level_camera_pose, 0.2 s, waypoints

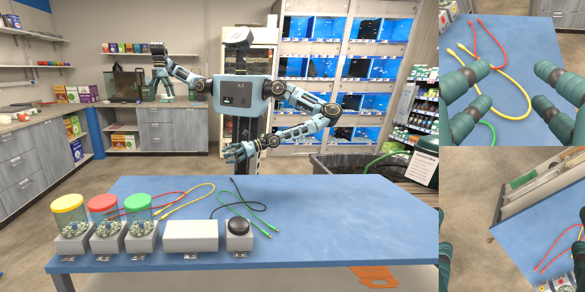R -316 129 1155, 0 100 0, 88 0 -47, 112, tips 19 -66 131, 19 66 131, -19 66 131, -19 -66 131. L 40 378 872, -94 31 -12, -13 1 99, 36, tips 19 26 131, 19 -26 131, -19 -27 132, -19 27 132. Base. Camera 1411, 0 35 94, 100 -1 0
R421532539500600500588500453112t500500500i500500500m500500500r500500500 L510595468406531488487501599036t500500500i500500500m500500500r500500500 B500500500

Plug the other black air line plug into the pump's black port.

L512597469405532500500501600036i500501500
